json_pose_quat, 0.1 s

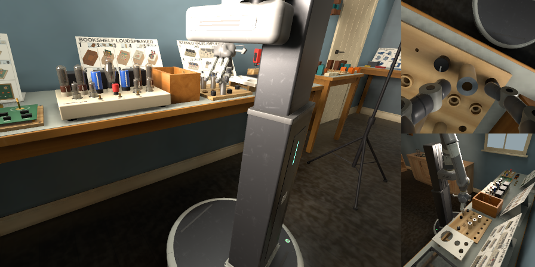R 305 -281 915, 0 0 -100, -13 99 0, 48, tips 0 -37 176, 30 125 157, 0 34 178, -30 125 157. Base. Camera -289 625 1086, 57 -71 -41, -77 -64 4
{"arm": {"position": [0.305, -0.281, 0.915], "rotation": [0.001, 0.066, -0.998, -0.002], "gripper": 0.048, "thumb": [0.000, -0.037, 0.176], "index": [0.030, 0.125, 0.157], "middle": [0.000, 0.034, 0.178], "ring": [-0.030, 0.125, 0.157]}, "base": [0.000, 0.000, 0.000]}

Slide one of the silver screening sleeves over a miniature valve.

{"arm": {"position": [0.305, -0.281, 0.904], "rotation": [0.002, 0.066, -0.998, -0.001], "gripper": 0.040, "thumb": [0.000, -0.031, 0.175], "index": [0.030, 0.124, 0.158], "middle": [0.000, 0.025, 0.176], "ring": [-0.030, 0.124, 0.158]}}
